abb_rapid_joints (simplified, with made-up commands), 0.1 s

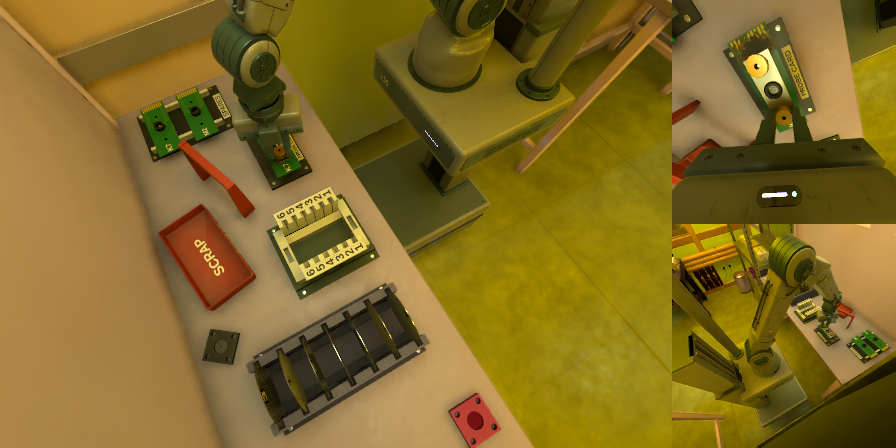R joints 8 24 15 119 -10 38 -56, 486 38 912, 0 -1 -100, -94 33 0, 22. Torso joints 505. Base. Camera 546 428 1440, -15 -35 -93, -88 47 -4
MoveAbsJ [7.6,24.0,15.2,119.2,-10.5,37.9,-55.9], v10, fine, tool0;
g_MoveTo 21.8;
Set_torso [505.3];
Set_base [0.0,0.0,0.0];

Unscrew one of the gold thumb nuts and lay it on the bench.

MoveAbsJ [12.9,25.1,21.8,119.0,-15.9,38.5,-79.4], v300, fine, tool0;
g_MoveTo 0.3;
